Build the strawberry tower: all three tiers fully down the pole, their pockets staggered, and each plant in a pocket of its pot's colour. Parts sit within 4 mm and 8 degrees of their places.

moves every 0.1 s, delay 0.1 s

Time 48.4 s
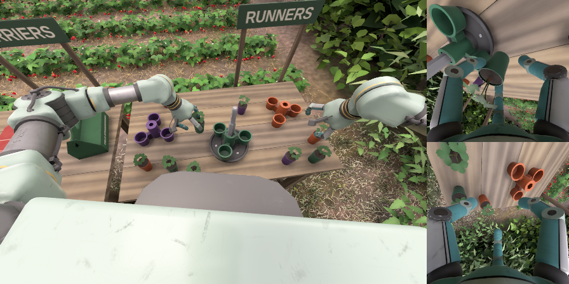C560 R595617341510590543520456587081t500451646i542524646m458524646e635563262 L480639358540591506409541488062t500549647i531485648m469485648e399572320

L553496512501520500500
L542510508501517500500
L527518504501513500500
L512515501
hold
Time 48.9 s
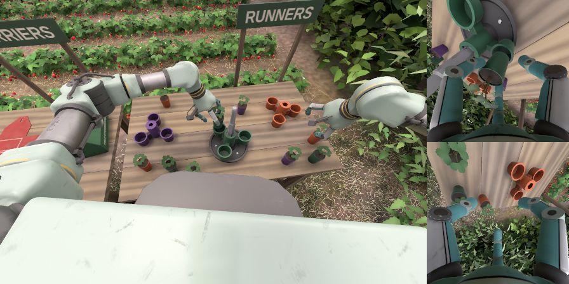C560 R595618341510590543520456588081t500451646i542524646m458524646e635563262 L498639362540592496409540511062t500549647i531485648m469485648e416575326

L499500499500500499500
hold
hold
L500507500
L500516500500500499500
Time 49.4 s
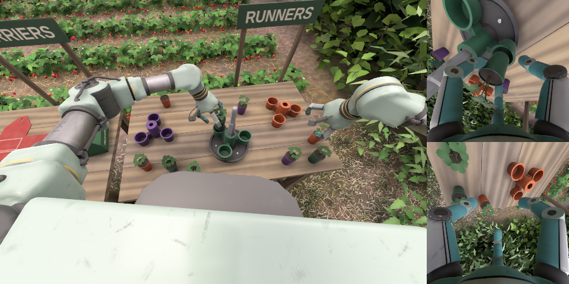C560 R595617341510590543520456587081t500451646i542524646m458524646e635563262 L500641362540591495410541513062t500549647i531485648m469485648e418576326

L499523500
L498523500
L498520500
L499516498
L499512498
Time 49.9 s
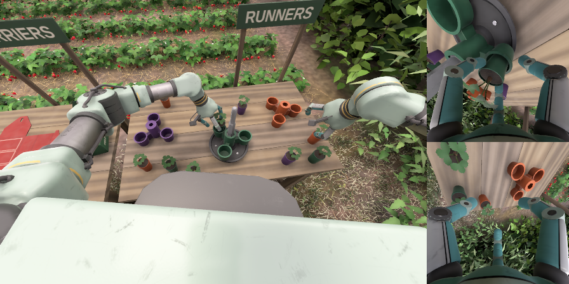C560 R595618341510590543520456588081t500451646i542524646m458524646e635563262 L500651363541591495410541513062t500549647i531485648m469485648e420583324

L500510498
L499506499
hold
hold
hold
hold
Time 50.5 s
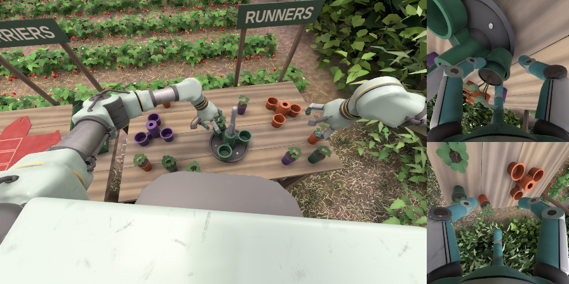C560 R595618341510590543520456587081t500451646i542524646m458524646e635563262 L500655363541591495410541513062t500549647i531485648m469485648e421585323

Li509495500m492495500
Lm491495500
Li509495500m491495500
Li507495499m493495499
Li502497499m498497499
Li499498499m501498499
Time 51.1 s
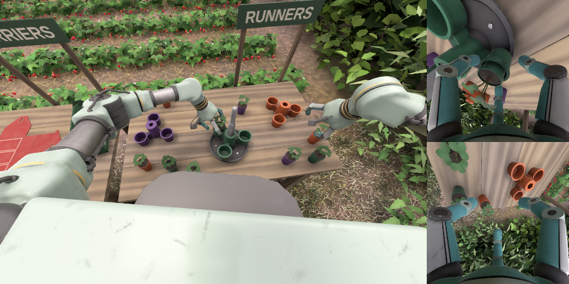C560 R595618341510590543520456587081t500451646i542524646m458524646e635563262 L500655363541591495410541513078t500549647i541479648m459479648e421585323

hold
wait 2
R503506490500503500500 L492489500i503498500m497498500
R508514480499506500500 L484478501
R513523467499509500500 L474464502
R516527458499509500500 L468458501500498500500
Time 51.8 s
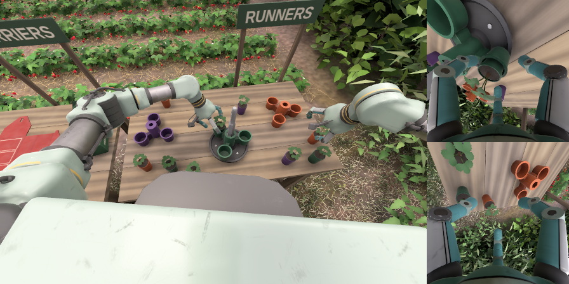C560 R597621337512590542524457587081t500451646i542524646m458524646e635563260 L497651363541591495410541513080t500549647i541476647m459476647e419583323

R519532453499507500500 L462460499500493500500
R521535452499505501500 L459469495500487500500
R523540456499501501500 L458483491499482500500
R523543462499497500500 L459495488499479500500
R520541476499495500500 L463504487499478500500
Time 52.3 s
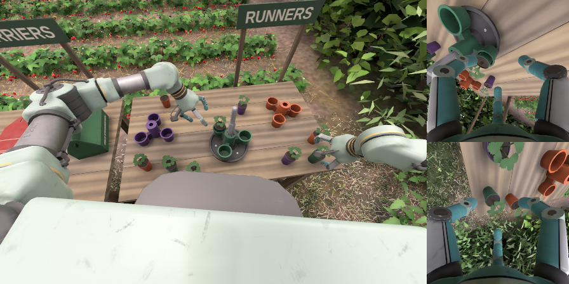C560 R607637318514591539532458585081t500451646i542524646m458524646e640560244 L480637362541591502409541498081t500549647i542476647m458476647e401574320

R515534489499494500500 L467508487500478500500
R508520497 L471509487500478500500
R503508499 L473510487500478499500
L475509488500478499500
L476509488500478500500
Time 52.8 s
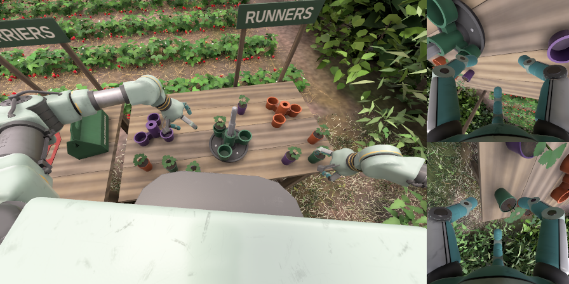C560 R612649313512591539526459587081t500451646i542524646m458524646e640560240 L464642357538591517417542463081t500549647i542476647m458476647e384574309

L478507489500478500500
L479507489499478500500
L482504492500481500500
R499499500 L487503494500486500500
L492500497500492500500
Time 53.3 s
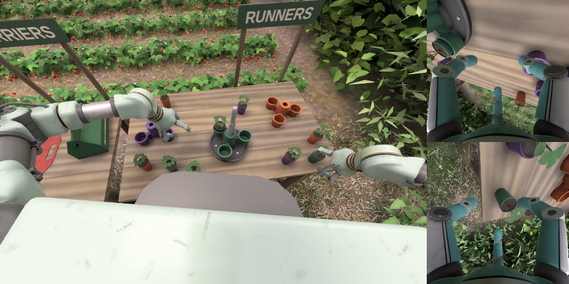C560 R612649313512591539526459587081t500451646i542524646m458524646e640560240 L456645354531591527431541441081t500549647i542476647m458476647e379575303

hold
hold
hold
R501507504
R503515510
R504523515
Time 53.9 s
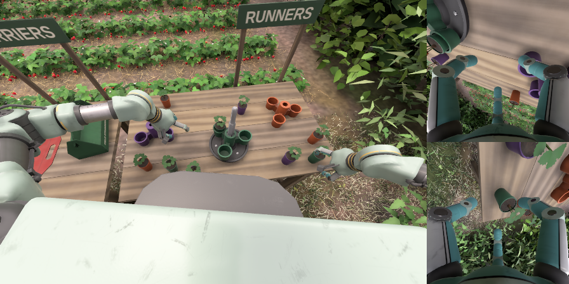C560 R612650314512591539526459587081t500451646i542524646m458524646e640561240 L455645353530591528434541437081t500549647i542476647m458476647e378576302

R505524517
R504523515
R503519513
R502514510500500500500 L499499498
R502510508
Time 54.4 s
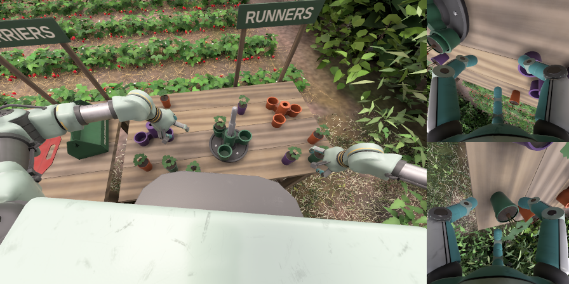C560 R614660321512591539526459587081t500451646i542524646m458524646e638569246 L455645353530591528434541438081t500549647i542476647m458476647e378576302

R501506504
hold
hold
hold
Ri491495500m509495500
Ri493496501m507496501
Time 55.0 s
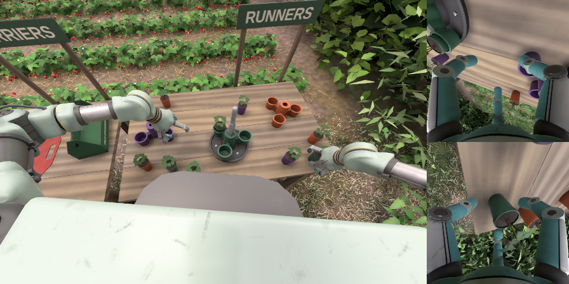C560 R615664323512591539526459587081t500451646i542524646m458524646e637572248 L455645353530591528434541438081t500549647i542476647m458476647e378576302

Ri493496501m507496501
Ri493496501m507496501
Ri493496500m507496500
Ri492495500m508495500
Ri492495499m508495499
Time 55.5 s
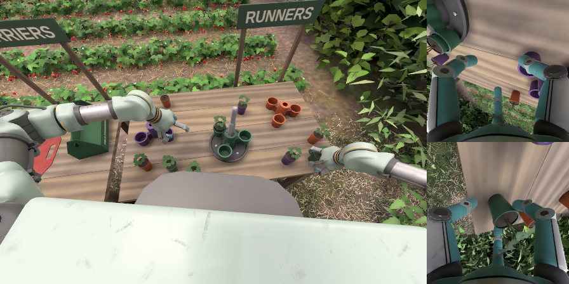C560 R615664323512591539526459587065t500451646i532518648m468518648e637572248 L455645353530591528434541438081t500549647i542476647m458476647e378576302

Ri491496499m509496499
Ri492498499m508498499
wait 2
R500489499
R499477500500499500500
R498463503500495500500
R495456506500490500500
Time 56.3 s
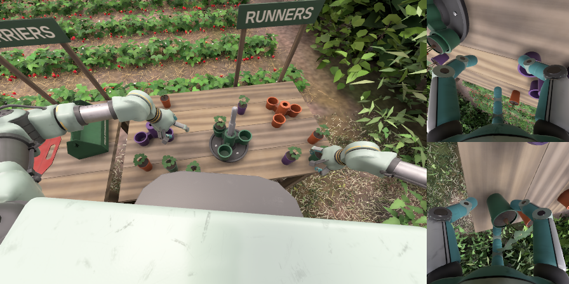C560 R615661323512591539526459588063t500451646i531516648m469516648e637570247 L455645353530591528434541438081t500549647i542476647m458476647e378576302

R488451513500484500500
R480450519500481500500
R471452523500479500500
R464457524500479500500e497496521
R456464523500479500500
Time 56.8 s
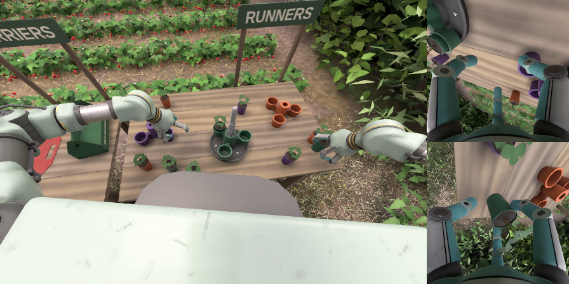C560 R607638331501591541502459591063t500451646i531516648m469516648e639562249 L455645353530591528434541438081t500549647i542476647m458476647e378576302

R451470522500479500500
R446478520500479501500
R444484519500479501500
R442490516500479500500
R441495514501479500500
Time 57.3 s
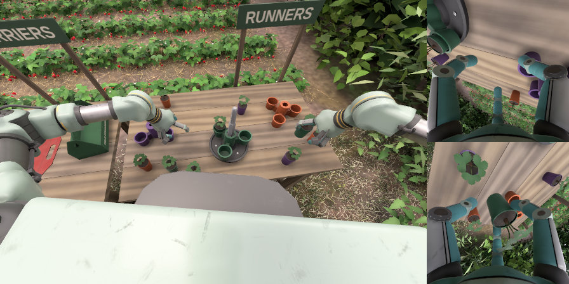C560 R587628340489591539475460588063t500451646i531516648m469516648e635565261 L455645353530591528434541438081t500549647i542476647m458476647e378576302

R441500512501479500500
R441505511500479501500
R441509509500479500500
R441513507500479500500
R443519505501479500500
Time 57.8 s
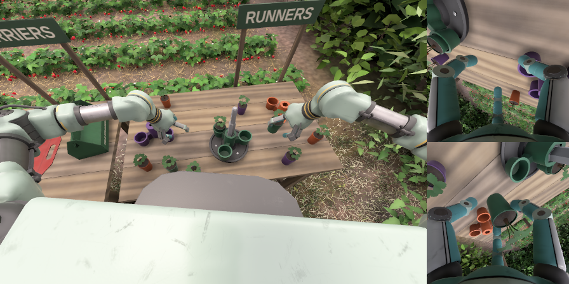C560 R560629346477591533448460575063t500451646i531516648m469516648e625572279 L455645353530591528434541438081t500549647i542476647m458476647e378576301

R448524504500480500500
R459525502500483501500
R472523500500487501500
R487515499
R495507498501497500500
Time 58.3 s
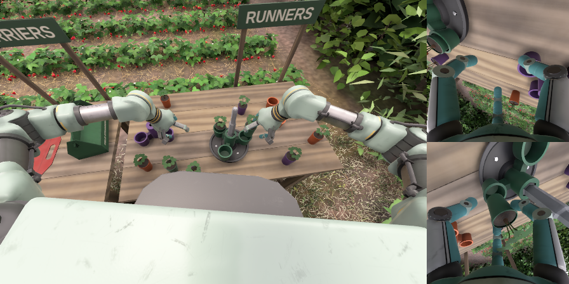C560 R538640348467591524428459556063t500451646i531516648m469516648e612583290 L455645353530591528434541437081t500549647i542476647m458476647e378576301

hold
hold
hold
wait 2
R501498499
R502498499
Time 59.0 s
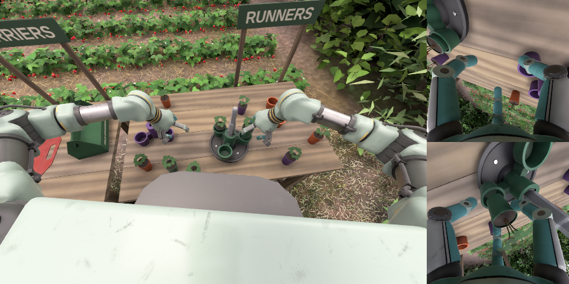C560 R537641348467591525427459555063t500451646i531516648m469516648e612583290 L455645353530591528434541438081t500549647i542476647m458476647e378576301

hold
hold
hold
R499507499
R499515500500499499500
R499522499
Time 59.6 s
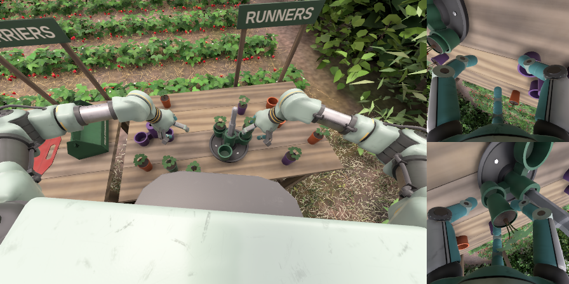C560 R537643348467591525427459555063t500451646i531516648m469516648e612584290 L455645353530591528434541438081t500549647i542476647m458476647e378576301

R499522500
R500520499
R500517498
R500513498
R500510498
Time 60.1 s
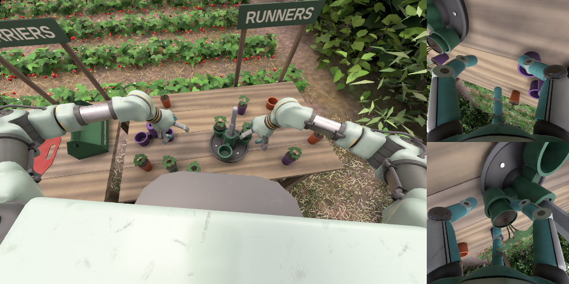C560 R537653348468592524426460554063t500451646i531516648m469516648e610589289 L455645353530591528434541438081t500549647i542476647m458476647e378576301

R500505500
hold
hold
hold
Ri509505500m491505500
hold
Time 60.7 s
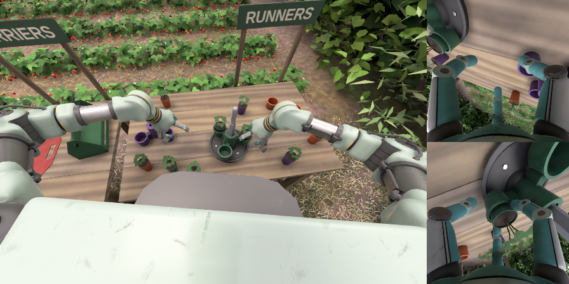C560 R537655348468591524426460554065t500451646i532516648m468516648e609590289 L455645353530591528434541438081t500549647i542476647m458476647e378576301

Ri510505500m490505500
Ri506504499m494504499
Ri501502499m499502499
Ri499501499m501501499
hold
Ri499500499
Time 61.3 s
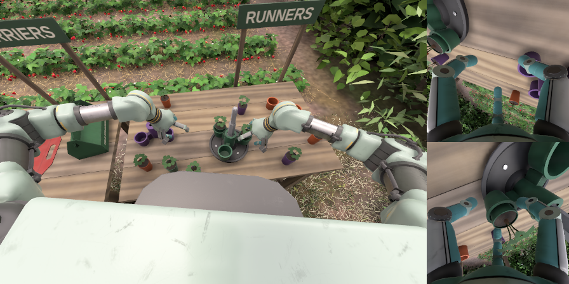C560 R537655348468591524426460554076t500451646i539522647m461522647e609590289 L455645353530591528434541438081t500549647i542476647m458476647e378576301

Rm501501499
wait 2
R505490495i503503500m496502500
R511480490
R518468486i503502500
R523461484
R526460486500504500500
